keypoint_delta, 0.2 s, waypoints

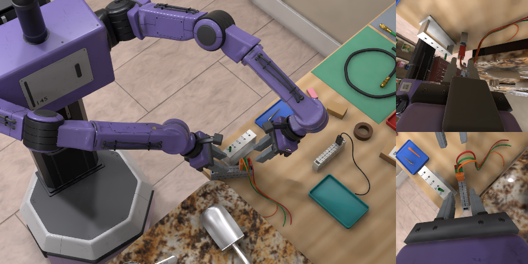R 52 1625 926, 62 78 6, 10 0 -100, 36. L 159 1584 934, -57 82 -6, 9 0 -100, 26. Camera 1701, -1 84 54, 100 1 0

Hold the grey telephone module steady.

R500503500 L500500500
